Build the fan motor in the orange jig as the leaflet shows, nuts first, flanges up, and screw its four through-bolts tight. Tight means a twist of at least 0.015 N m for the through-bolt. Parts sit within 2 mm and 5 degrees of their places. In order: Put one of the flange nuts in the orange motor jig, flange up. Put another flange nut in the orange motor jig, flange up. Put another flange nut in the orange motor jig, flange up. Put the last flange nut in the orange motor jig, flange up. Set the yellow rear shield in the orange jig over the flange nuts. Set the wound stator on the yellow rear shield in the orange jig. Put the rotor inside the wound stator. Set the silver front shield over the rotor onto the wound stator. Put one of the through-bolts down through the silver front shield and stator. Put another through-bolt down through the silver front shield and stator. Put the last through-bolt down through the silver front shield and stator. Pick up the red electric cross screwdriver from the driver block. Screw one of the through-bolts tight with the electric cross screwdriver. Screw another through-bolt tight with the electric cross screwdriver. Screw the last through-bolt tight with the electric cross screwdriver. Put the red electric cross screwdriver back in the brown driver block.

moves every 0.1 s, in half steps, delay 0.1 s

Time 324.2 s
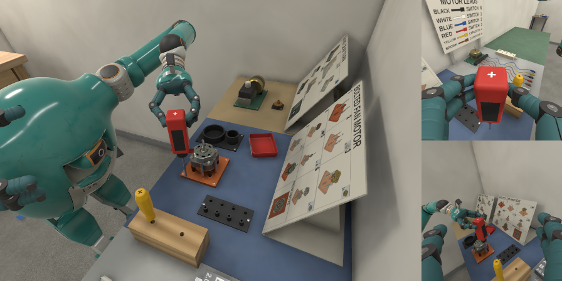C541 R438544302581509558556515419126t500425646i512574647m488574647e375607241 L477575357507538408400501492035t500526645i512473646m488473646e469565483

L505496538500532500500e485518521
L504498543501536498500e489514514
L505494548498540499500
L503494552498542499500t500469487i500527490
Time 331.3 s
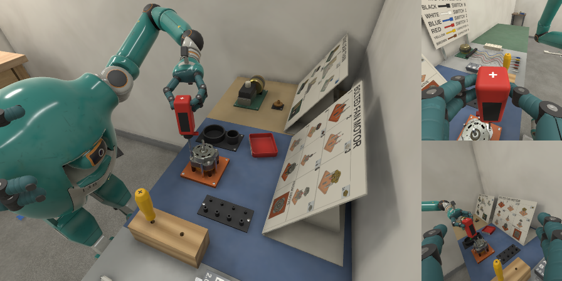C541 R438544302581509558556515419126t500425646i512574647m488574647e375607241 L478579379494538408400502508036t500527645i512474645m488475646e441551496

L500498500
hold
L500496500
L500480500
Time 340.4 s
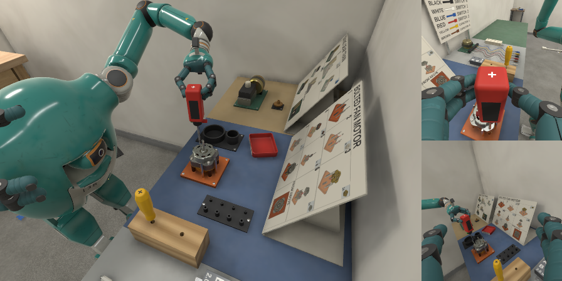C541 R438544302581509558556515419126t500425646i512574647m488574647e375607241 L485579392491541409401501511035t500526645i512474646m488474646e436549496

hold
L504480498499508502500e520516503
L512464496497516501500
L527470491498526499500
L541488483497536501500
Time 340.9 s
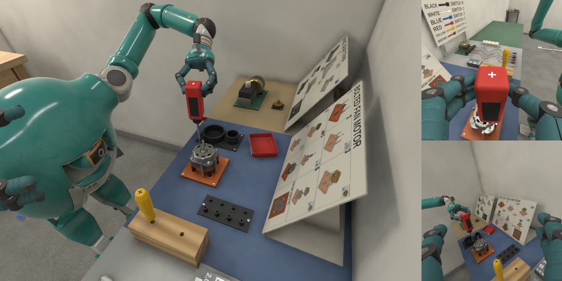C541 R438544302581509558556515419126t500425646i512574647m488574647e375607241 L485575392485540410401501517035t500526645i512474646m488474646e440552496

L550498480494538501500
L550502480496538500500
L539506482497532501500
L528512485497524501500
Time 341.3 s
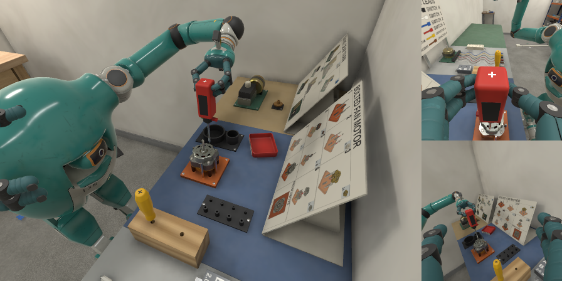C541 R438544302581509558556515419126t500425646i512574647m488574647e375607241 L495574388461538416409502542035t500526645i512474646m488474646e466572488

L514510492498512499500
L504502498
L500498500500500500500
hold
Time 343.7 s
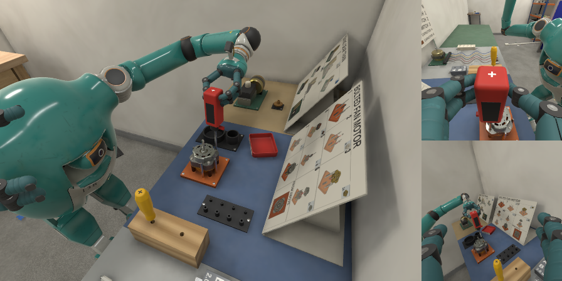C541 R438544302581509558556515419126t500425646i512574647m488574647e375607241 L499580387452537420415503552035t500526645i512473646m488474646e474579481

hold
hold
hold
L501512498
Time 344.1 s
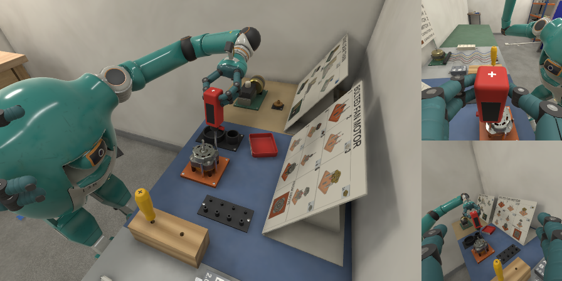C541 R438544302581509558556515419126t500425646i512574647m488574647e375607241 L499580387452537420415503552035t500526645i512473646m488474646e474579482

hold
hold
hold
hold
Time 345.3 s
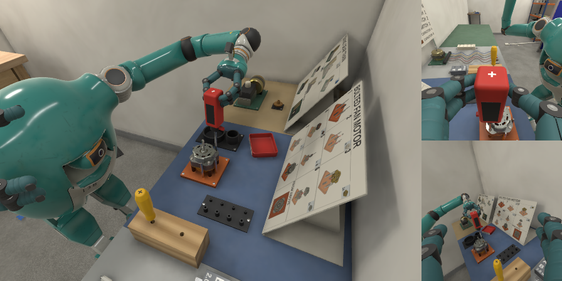C541 R438544302581509558556515419126t500425646i512574647m488574647e375607241 L499580386452537420415503552035t500526645i512473646m488474646e474579481

hold
L500510500
hold
hold
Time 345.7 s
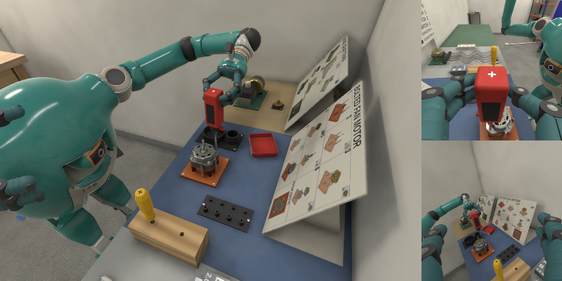C541 R438544302581509558556515419126t500425646i512574647m488574647e375607241 L499580387452537420415503552035t500526645i512473646m488474646e474579481

L500512500
hold
hold
hold
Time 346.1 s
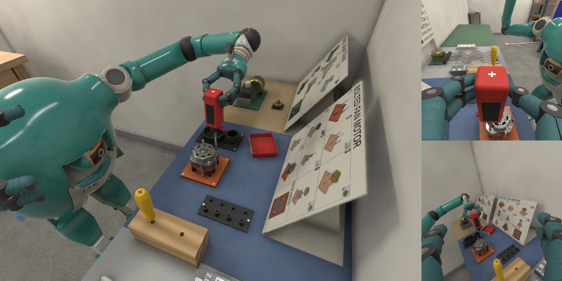C541 R438544302581509558556515419126t500425646i512574647m488574647e375607241 L499580387452537420415503552035t500526645i512473646m488474646e474579482

Lt500468486i500526490
hold
hold
hold
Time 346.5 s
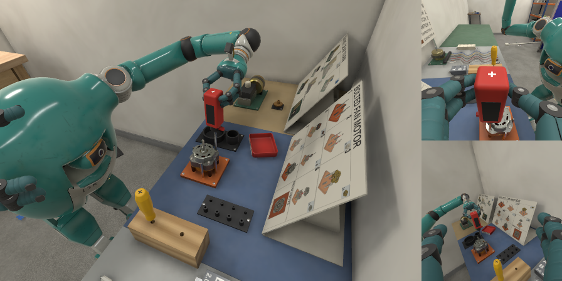C541 R438544302581509558556515419126t500425646i512574647m488574647e375607241 L499580387452537420415503552035t500526645i512473646m488474646e474579482

hold
hold
hold
Li500524492m500523493
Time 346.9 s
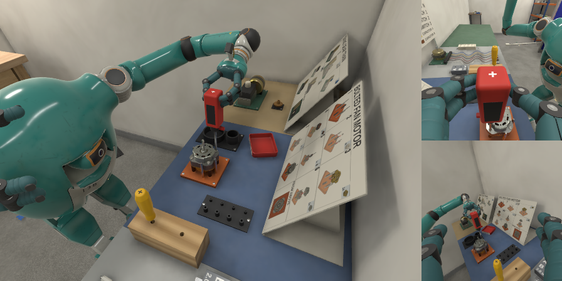C541 R438544302581509558556515419126t500425646i512574647m488574647e375607241 L499580386453537419414502551036t500528646i512475645m488476645e473579482

hold
hold
L500512500
L500514500
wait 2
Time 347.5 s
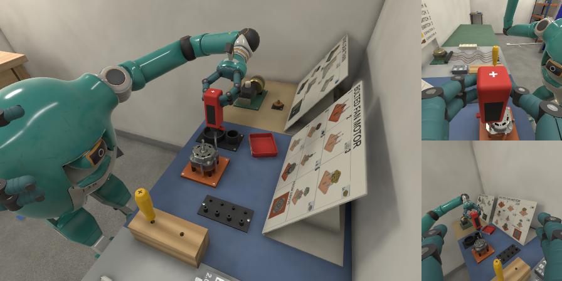C541 R438544302581509558556515419126t500425646i512574647m488574647e375607241 L499580386454536419414502550036t500528646i512475645m488476645e473579482

hold
hold
hold
hold
hold
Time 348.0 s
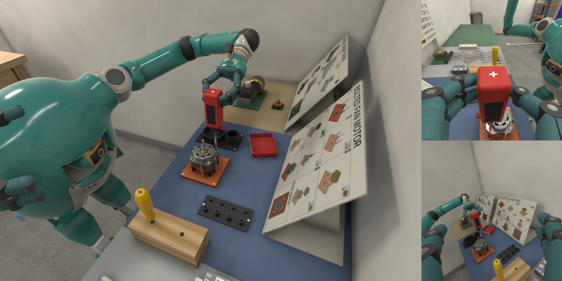C541 R438544302581509558556515419126t500425646i512574647m488574647e375607241 L499580386454536419414502550036t500528646i512475645m488476645e473579482

L499506502503494499500
L496500502503482499500
L495498504501472498500
L495498504498466499500
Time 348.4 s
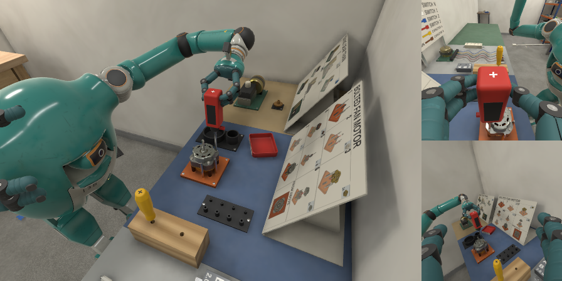C541 R438544302581509558556515419126t500425646i512574647m488574647e375607241 L499580387465537414408502538036t500528646i512475645m488476646e467574488

L493496503500466500500t500465484
L494496501500466500500
L496492500500472500500
L496492502500480500500
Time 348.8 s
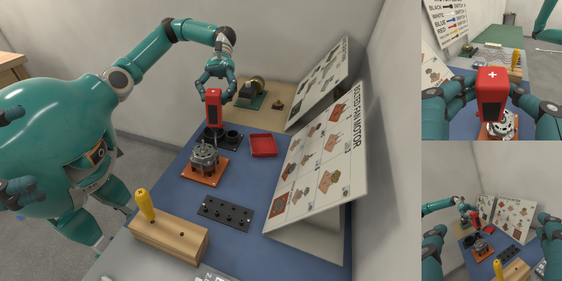C541 R438544302581509558556515419126t500425646i512574647m488574647e375607241 L498580387487537408401501514036t500527645i512474646m488474646e453561494

L499494502500490500500
hold
L500500500500500500500
hold
L500496500
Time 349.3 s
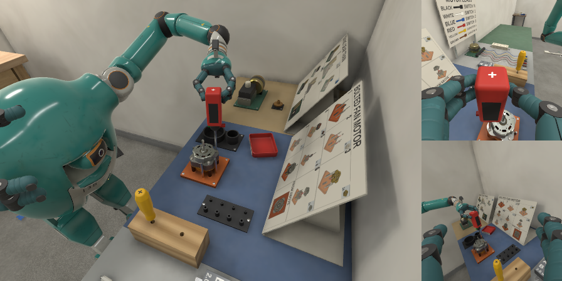C541 R438544302581509558556515419126t500425646i512574647m488574647e375607241 L498579387492537408400502510036t500527645i512474646m488474646e451558494

L498478499500504500500
L497462493500512500500
L493466477500524500500
L488480459500536500500
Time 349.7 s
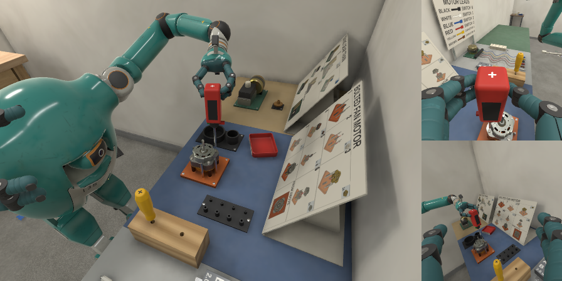C541 R438544302581509558556515419126t500425646i512574647m488574647e375607241 L498574386486538408401502516036t500527645i512474646m488474646e458565492

L485492448500540500500e600582437
L483498447500540500500t500467485m500526491
L483510456501538498500
L487520468500530500500
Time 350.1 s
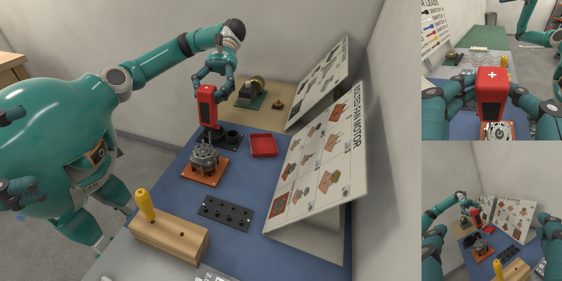C541 R438544302581509558556515419126t500425646i512574647m488574647e375607241 L494573376460538417410502544036t500527645i512474646m488474646e477580478

L494514482498516499500
L499504494
L499500502500500500500
L499500502
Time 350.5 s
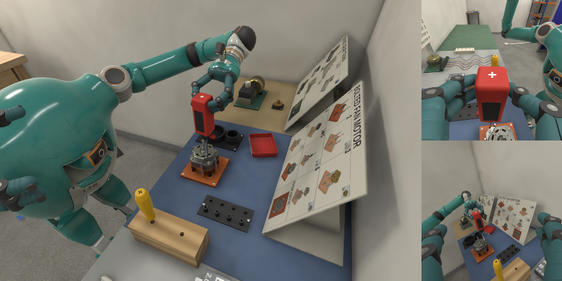C541 R438544302581509558556515419126t500425646i512574647m488574647e375607241 L492575372452538421415502553036t500527645i512474646m488474646e480582474

hold
L502508504
L503516507
L504518505
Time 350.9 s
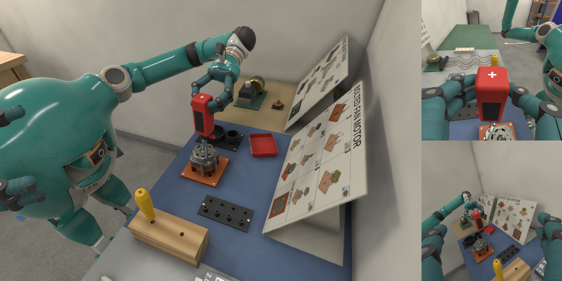C541 R438544302581509558556515419126t500425646i512574647m488574647e375607241 L493577373452538421415502553036t500527645i512474646m488474646e479583475

L502516501
L500516500
L500518500
L500520500
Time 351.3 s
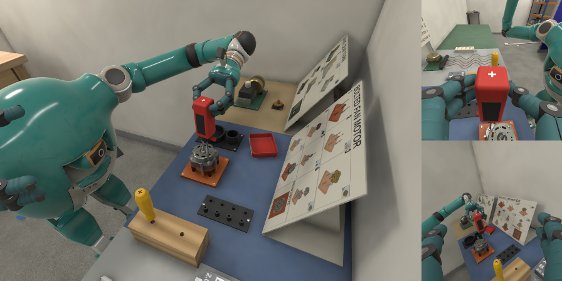C541 R438544302581509558556515419126t500425646i512574647m488574647e375607241 L493579373452537421415502553035t500526645i512474646m488474646e479584475

hold
hold
hold
hold
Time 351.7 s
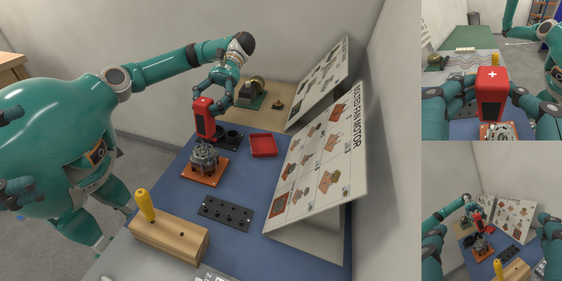C541 R438544302581509558556515419126t500425646i512574647m488574647e375607241 L493579373452537420415503553035t500526645i512474646m488474646e479584476

hold
hold
hold
L501518498
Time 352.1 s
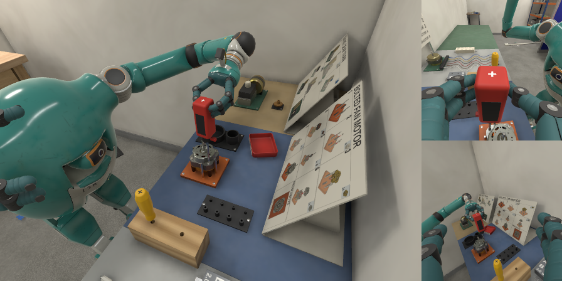C541 R438544302581509558556515419126t500425646i512574647m488574647e375607241 L493579373452537420415503553035t500526645i512474646m488474646e479584476

hold
hold
L503518499
hold
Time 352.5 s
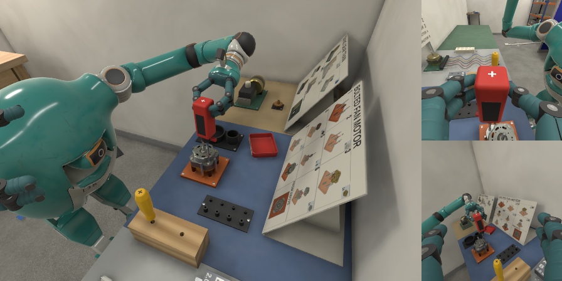C541 R438544302581509558556515419126t500425646i512574647m488574647e375607241 L493579373452537420415503553035t500526645i512474646m488474646e479584475

L500518500
hold
hold
hold
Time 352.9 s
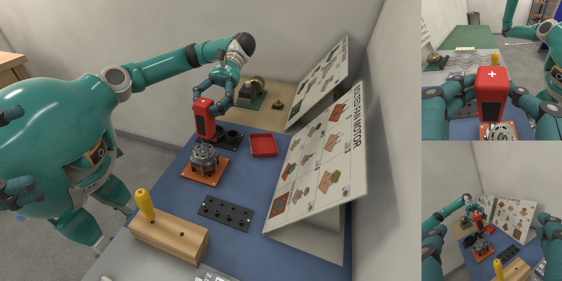C541 R438544302581509558556515419126t500425646i512574647m488574647e375607241 L493579373452537420415503553035t500526645i512474646m488474646e479584475

hold
hold
hold
L500518500
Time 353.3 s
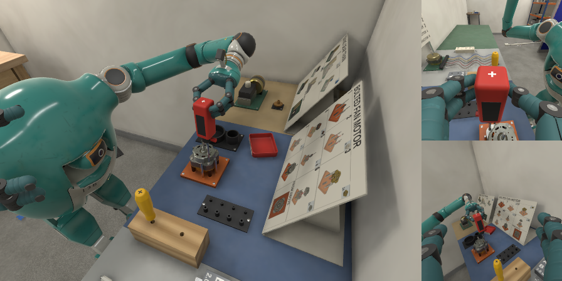C541 R438544302581509558556515419126t500425646i512574647m488574647e375607241 L493580373452537421415503553035t500526645i512474646m488474646e479584476

hold
hold
hold
hold
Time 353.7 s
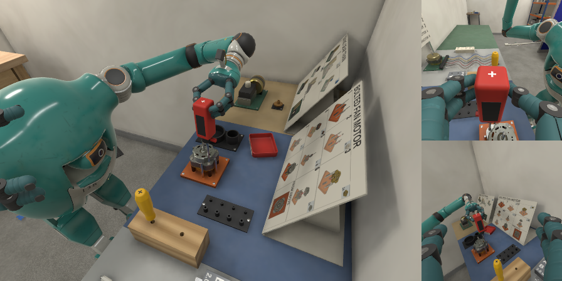C541 R438544302581509558556515419126t500425646i512574647m488574647e375607241 L493580373452537421415503553035t500526645i512474646m488474646e479584476

hold
hold
hold
hold
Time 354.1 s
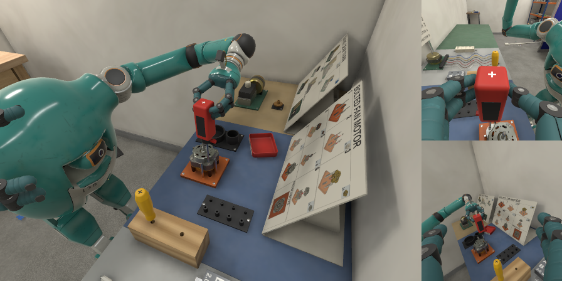C541 R438544302581509558556515419126t500425646i512574647m488574647e375607241 L493580373452537421415503553035t500526645i512474646m488474646e479584476

L500512500
hold
hold
hold
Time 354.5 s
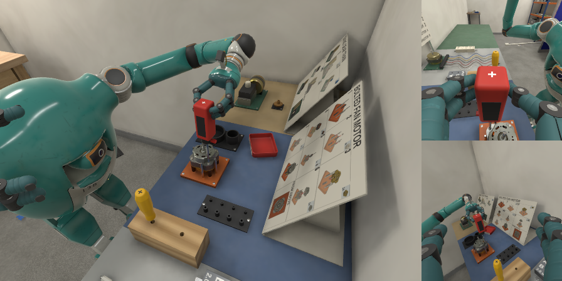C541 R438544302581509558556515419126t500425646i512574647m488574647e375607241 L493580373452537420415502552036t500526645i512473646m488474646e479584476

hold
L499514502i500524493m500523492
hold
hold
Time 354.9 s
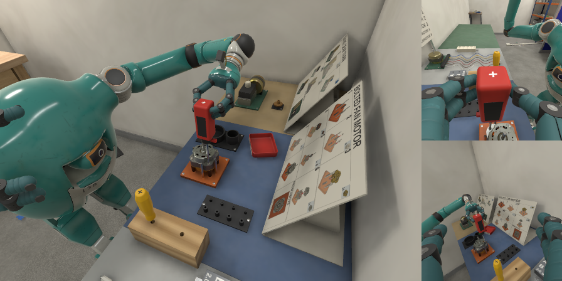C541 R438544302581509558556515419126t500425646i512574647m488574647e375607241 L493580373453537420414502551036t500528646i512474645m488476645e478584476

hold
hold
L498514499
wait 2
L497506501503496499500
L494500501503482499500
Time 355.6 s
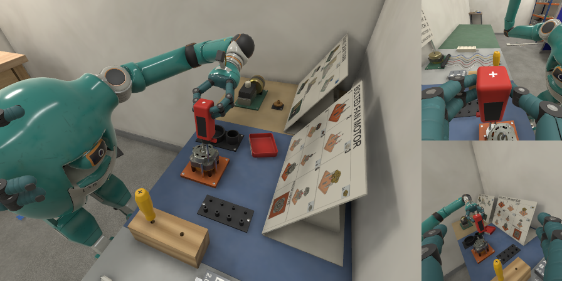C541 R438544302581509558556515419126t500425646i512574647m488574647e375607241 L493580373455537419413502549036t500528646i512474645m488476645e477583478

L493498503501474498500
L493498503501468498500
L492498502500466500500
L492498502500468500500
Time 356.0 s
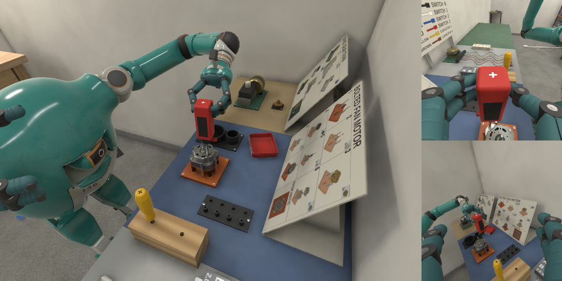C541 R438544302581509558556515419126t500425646i512574647m488574647e375607241 L492580373477538410403502526036t500527646i512474645m488475646e467575487

L494494501500474500500
L497490501500480500500
L499492502500490500500
hold
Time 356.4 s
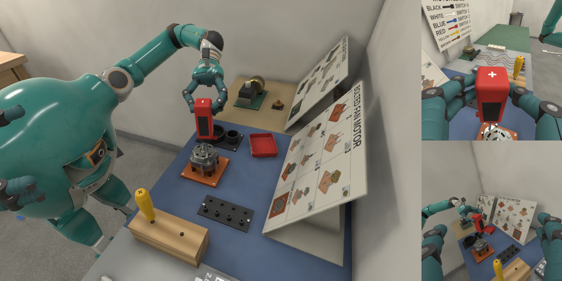C541 R438544302581509558556515419126t500425646i512574647m488574647e375607241 L492579374491538408401502511036t500527645i512474646m488474646e460568491

hold
L500498500
hold
L500494500
L499478497500498500500
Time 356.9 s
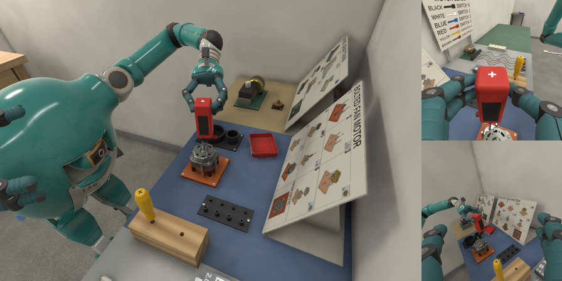C541 R438544302581509558556515419126t500425646i512574647m488574647e375607241 L492579374490538408401502511036t500527645i512474646m488474646e461568491

L497464489500494500500
L490474470502482501500
L481492451502470501500e513490487
L480498445500468500500
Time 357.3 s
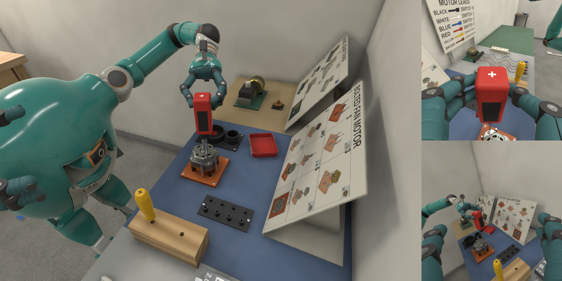C541 R438544302581509558556515419126t500425646i512574647m488574647e375607241 L491574369499539408400501502036t500526645i512474646m488474646e463568489

L481498451498470499500
L482502453500470500500
L482500453500470500500
L484500450498468499500
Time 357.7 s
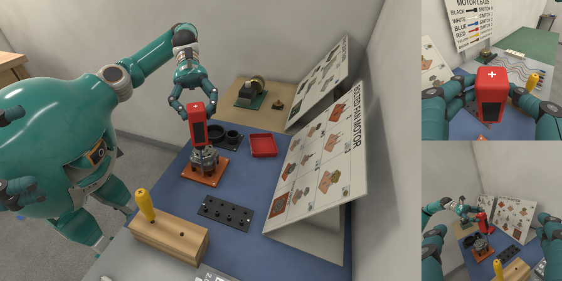C541 R438544302581509558556515419126t500425646i512574647m488574647e375607241 L487574358520539410402502480036t500526645i512473646m488474646e471568482

L483500444498466499500
L481500439498462499500
L481498436498460499500
L479498435498460499500e556482342
